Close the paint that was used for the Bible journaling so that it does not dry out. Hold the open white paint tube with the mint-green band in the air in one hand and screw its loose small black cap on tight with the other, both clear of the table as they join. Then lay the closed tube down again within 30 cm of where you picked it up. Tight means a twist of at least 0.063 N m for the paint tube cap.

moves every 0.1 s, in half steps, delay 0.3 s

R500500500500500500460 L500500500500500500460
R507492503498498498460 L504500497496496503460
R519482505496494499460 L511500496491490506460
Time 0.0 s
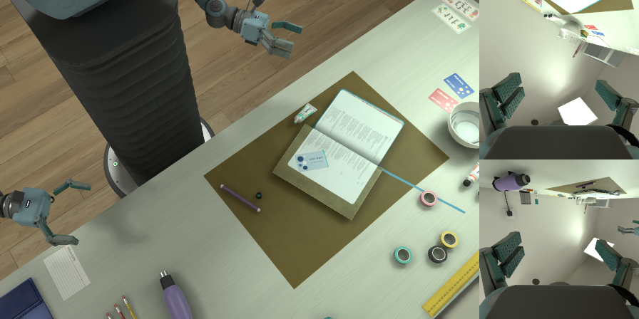C566 R404727321599507490510501600120e339686374 L535709435593507464530539587120e451688504

R532470508495490497460 L519500493486484511460
R545460512493486493460 L525500489482478515460
R552452515490482492469 L524500486479474518461
R553450515489482494500 L523500482477474518500
R551450513489482494500 L518498478477474520500
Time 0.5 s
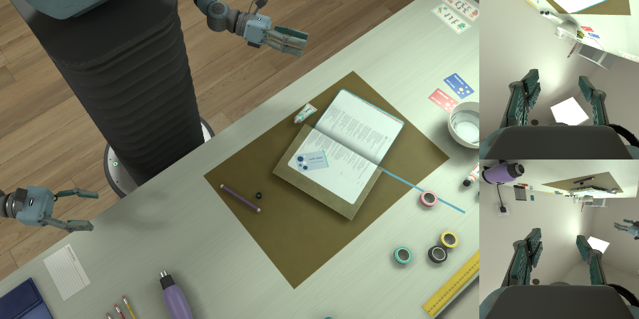C566 R409722323600505495505504600059e339686374 L538709434595510471521547586063e451691500

R551450513490482492500 L516498477480474522500
R551450513490482492500 L511498474480476522500
R552450515491482494500 L510498468478478522500
R552450515491482494500 L508496464478478524500
R552450515490482492500 L503496459478480526500
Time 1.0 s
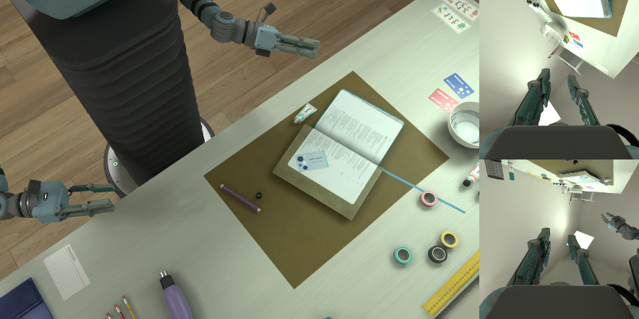C566 R422710326599499511490513599032e343687372 L543709428597523491491564576032e452697484

R552450515488482492500 L498496454478480526500
R551450513489484494500 L497494448478482526500
R551450513491484494500 L494492444479484528500
R552450515490482492500 L489492439479484530500
R553450515490482492500 L484492434479486532500
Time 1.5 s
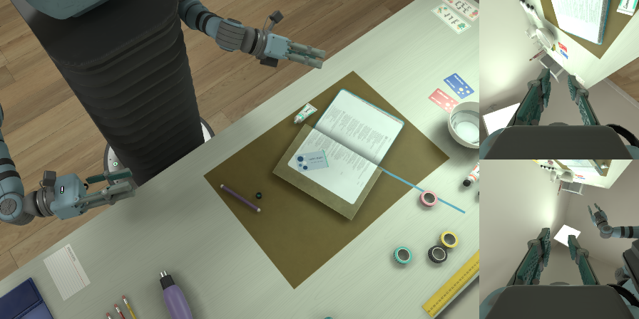C566 R436697330596495526476523594032e351689368 L544708418590543503463572558032e456700464

R553450515489482494500 L481492428479488532500
R551452513489482494500 L478490423479490532500
R551450513491482494500 L473488418480490534500
R552450515491484494500 L467486417482494536500
R552452515491484494500 L462486413482496536500
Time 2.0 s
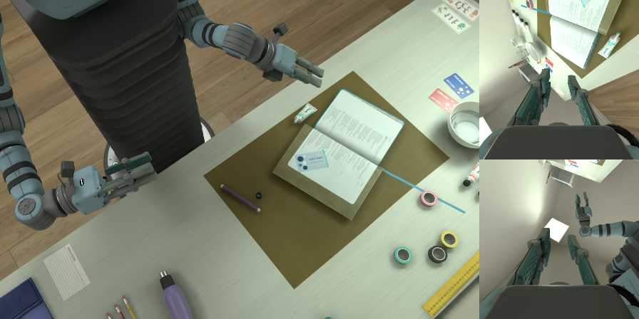C566 R450684334591493541463533587032e365689362 L541706401574567504437568539032e463696442

R551452513489484494500 L457484410482498536500
R552450515489482494500 L453482407482500536500
R545456514491484494500 L447480408482502538500
R534466510493488495500 L443478409484504537500
R521476506495494497500 L435476410484508537500
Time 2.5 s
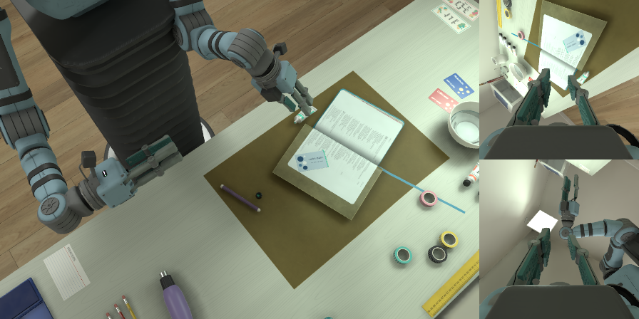C566 R463672337583492555453543577032e382685357 L531702378550586496417550526032e470685423

R509488503498498498500 L429474413484510537500
L434476427488510533500
L443478443491510528500
L463486464493508518500
L485494484496504509500
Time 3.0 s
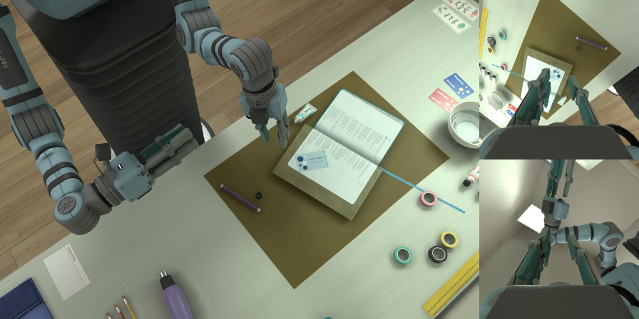C566 R470666339578492562448548571032e392680354 L515696355520597484406524526032e475671410

hold
hold
L502502502
R500500500
hold
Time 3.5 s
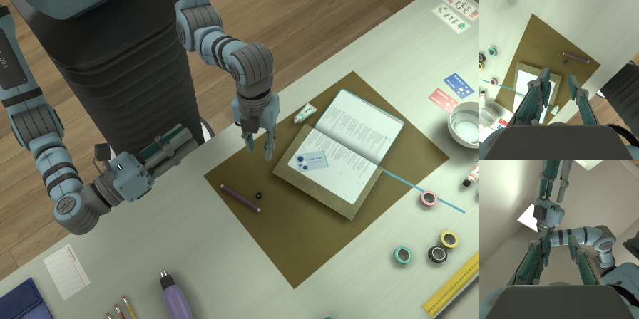C566 R470666339578492562449548571032e392680354 L508694349509598480406515530032e476665406

hold
L500502500
R500506500 L500506500
R500516500e500516500 L500514502e500518500
R500526500e500530500 L500526502e500530500
R500536500e500542500 L500538500e500542500
R500542500e500542500 L500542498e500544500
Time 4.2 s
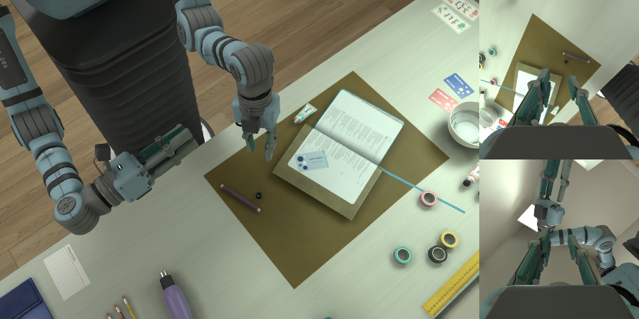C566 R470666339578492562449548571032e392680354 L509694349509598480406515529032e476666406

R500554500e500546502 L500552500e498550502
R500554500e500546502 L500554500e498550502
R500548500e500544500 L500548500e500548502
R500542502e500544500 L500542500e500544500
R500542502e500544500 L500542500e500546500
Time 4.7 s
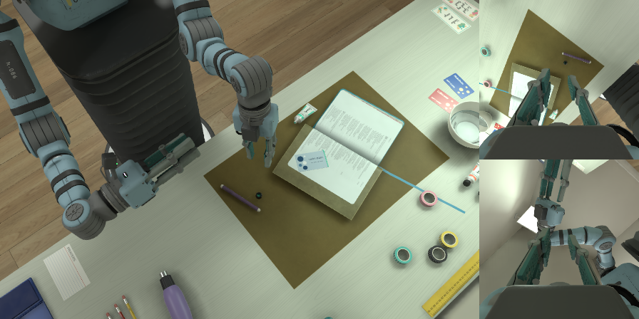C566 R470676339578492562449548571032e392689354 L509705349509598480406515529032e476676406

R500542500e500544500 L500542500e500546500
R500544500e500544500 L500544502e500546500
R500546500e500544500 L500544502e500546502
R500542500e500542500 L500542500e500544500
R498542500e500542500 L498542500e500544500
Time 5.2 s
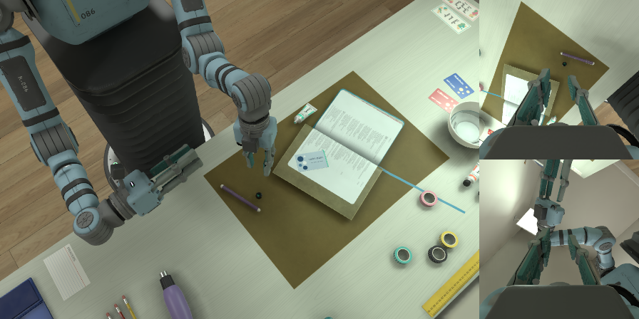C566 R470689339578492562449548571032e393701354 L509717349509597480406515529032e476688406

R498540500e500542500 L498540500e500544500
R500542500e500542500 L500542500e500544500
R500542500e500544500 L500542500e500544500
R500542502e500544500 L500542500e500544500
R500544502e500544500 L500542500e500544500
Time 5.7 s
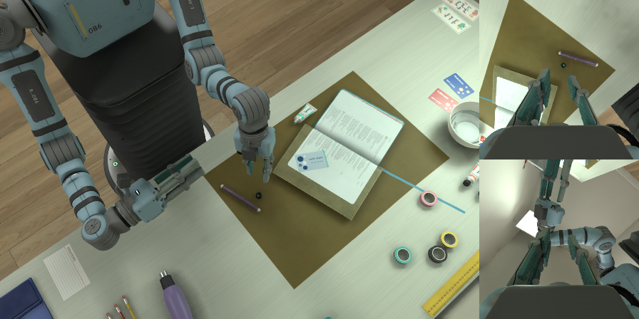C566 R470700339578492562449548571032e392713354 L509728349509598480406515529032e476699407

R500546500e500544500 L500546500e500546502
R500542500e500542500 L500542500e500544500
R500540500e500542500 L500540500e500542500
R500542500e500542500 L500542500e500544500
R500540500e500544500 L500542502e500544500
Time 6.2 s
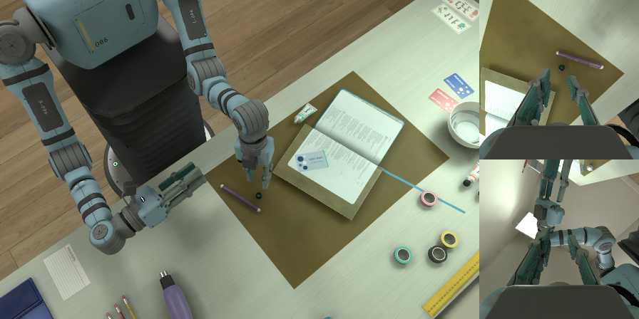C566 R470712339578492562449548571032e393724354 L509740349509598480406515529032e476711406

R500532500e500542498 L500532502e502540498
R500522500e500532498 L500522500e502530498
R500512500
hold
R498500502
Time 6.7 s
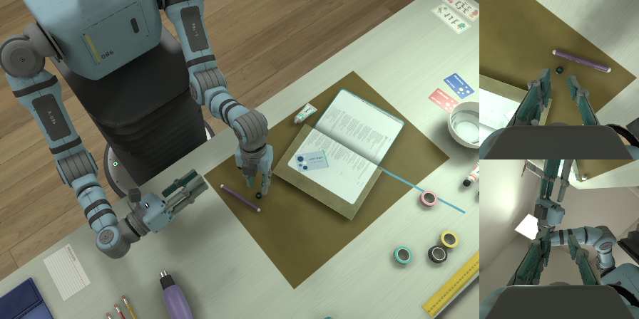C566 R470722339578492562449548571032e393735354 L509750349509598480406515529032e476722406

hold
hold
L500504500500500502496
L503514493511500506500
L506522487522498510500
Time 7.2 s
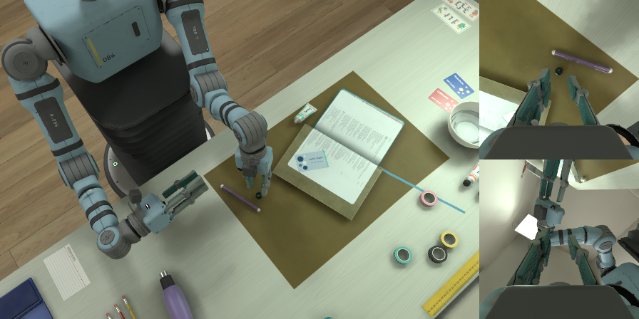C566 R470723339578492562449548571032e392737354 L509751349509598480406515529032e476723406

L507528484526498511500
L506530487524498510500
L503532493516500507500
L502528498
L502518498500500500500
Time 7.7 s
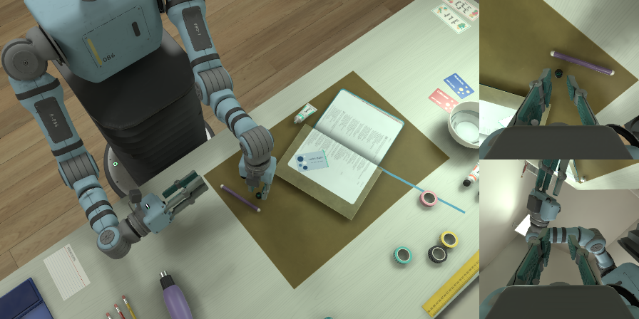C566 R470723339578492562449548571032e392737354 L509755346503600493405505530028e481714402

hold
hold
hold
hold
hold
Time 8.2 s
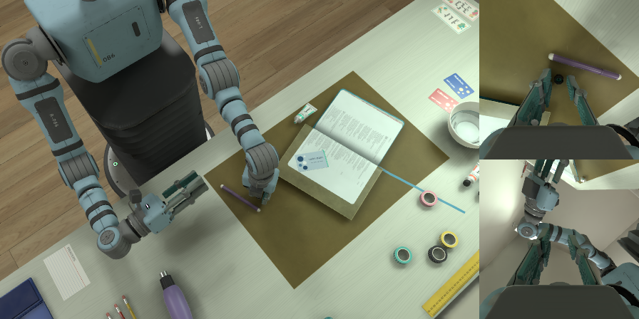C566 R470723339578492562449548571032e392737354 L510761346500600501405500530028e485703400

L500498500
hold
hold
hold
L500500500500500500486
hold
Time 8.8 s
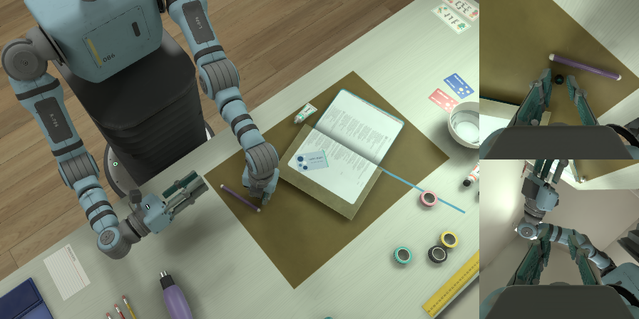C566 R470723339578492562449548571032e392737354 L510761345500600500405500530028e485704400

hold
hold
hold
hold
R500496500 L500496502
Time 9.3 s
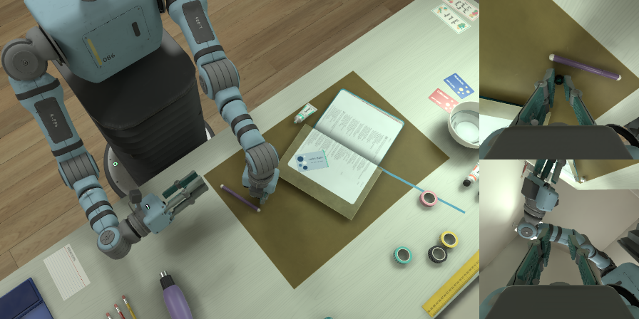C566 R470723339578492562449548571032e392737354 L510761345500600500405500530016e485703400

R500486500e500486500 L500484502e498494502
R500470500e500470500 L500470500e498474500
R500454502e500458500 L498456500e500458500
R500446502e500454498 L498446502e500456500
R500450500e500454500 L500450502e500458500
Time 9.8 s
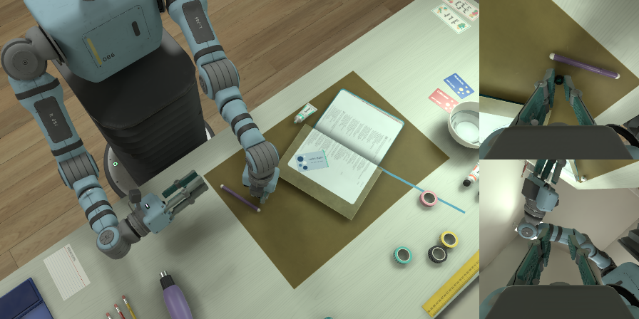C566 R470721339578492562449548571032e392737353 L510759345500600500405500530016e485704400

R500456500e500456500 L500454500e500458500
R500460500e500458500 L500460500e500458500
R500462500e500460500 L500460500e500458500
R498460500e500460500 L500460500e500460500
R498462502e500460500 L500462500e500462500
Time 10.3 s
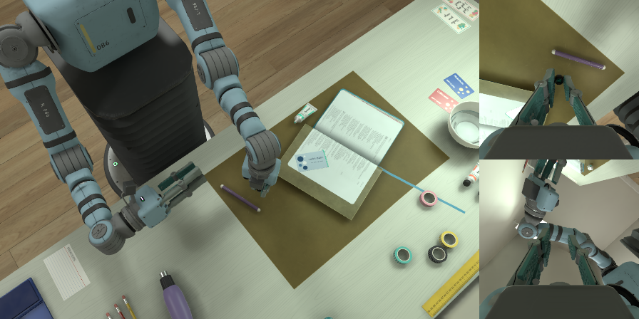C566 R470708339578492562449548571032e393725353 L510746345500600500405500530016e485692400

R500460502e500458500 L500460500e500460500
R500464500e500458502 L500464500e500460500
R500474500e500462502 L500474500e500464502
hold
hold
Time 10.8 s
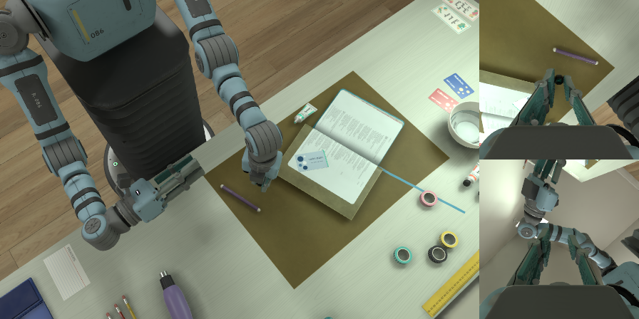C566 R470698339578492562449548571032e393715353 L510736345500600500405500530016e485682400

hold
hold
hold
R505502505502500498500 L498498498497494505500
R510506508503500495500 L495500497494486509500
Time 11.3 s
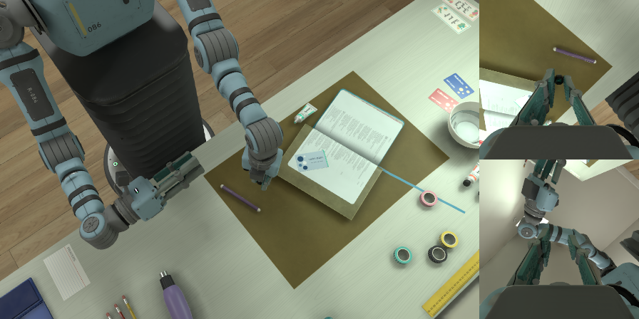C566 R470696339578492562449548571032e392710354 L510734345500600500405500530016e485677400

R512508510503500495500 L495502497491478516500
R514508512503500495500 L497502494487474519500
R514508512505500495500 L497500492487472521500
R512508510505500495500 L495498493487472521500
R512510510503500495500 L495496495488472523500
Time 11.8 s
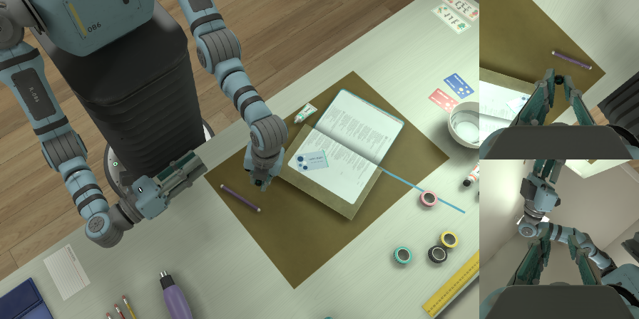C566 R472697341578489562450548572032e394711355 L509734345492600495402494519016e486679401

R512510510503500495500 L495494495488472523500
R512508510503500495500 L497492496488470524500
R512508510503500495500 L497490496488472524500
R512508510503500495500 L498488498490474526500
R512508510503500495500 L498486498490474526500
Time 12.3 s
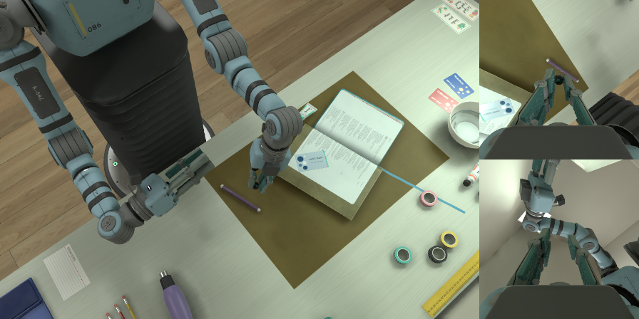C566 R475700343577482562452547574032e396712357 L508733343477595480403476496016e490684405

R512508510505500495500 L498482500490474526500
R512510510 L498480502491474528500
R512510510503502495500 L497478505491476528500
R512508510503502495500 L497474507491478530500
R512508512505500495500 L496472509494478532500
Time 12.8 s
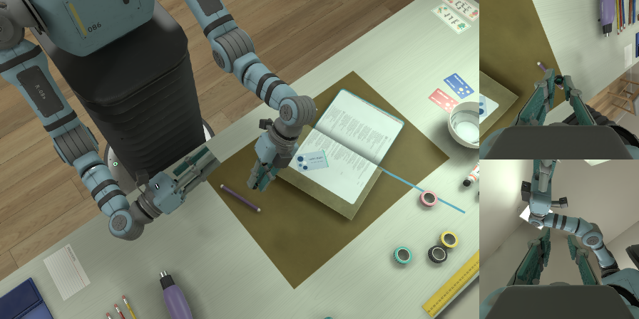C566 R478702346576476561454547576032e399712360 L507729342463586464415454476016e494690410

R512508512503500495500 L496468513494480532500
R512510510503500495500 L495466517494482534500
R512510510503500495500 L493464519494482534500
R512508510503500495500 L492462522496484535500
R512508510504500497500 L489460526497486537500
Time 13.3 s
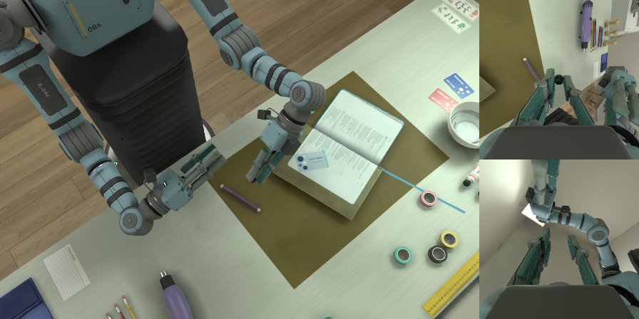C566 R481705349575471559457546577032e402712362 L507722345451572451436432465016e497695417

R512508510504500497500 L486456533499490539500
R514506510504500497500 L483454540499492539500
R514500512502500498500 L480452546501496538500
R514494512 L479452551503500538500
R514494510 L480458544504502532500
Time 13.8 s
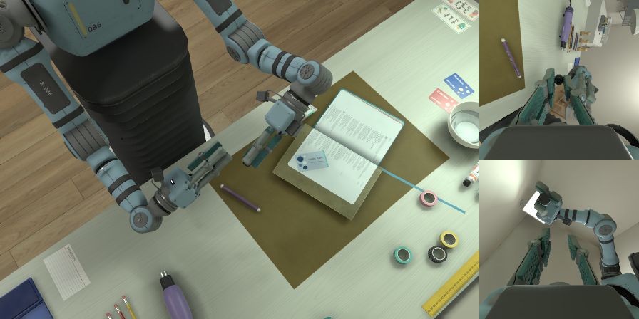C566 R485707351573466559458545579032e405711362 L504711352439553441466415460016e501701426

R514494510 L484468535502502524500
R514492512 L489482520501502516500
R512492512
R507496507 L498500500500502502500
L500500498
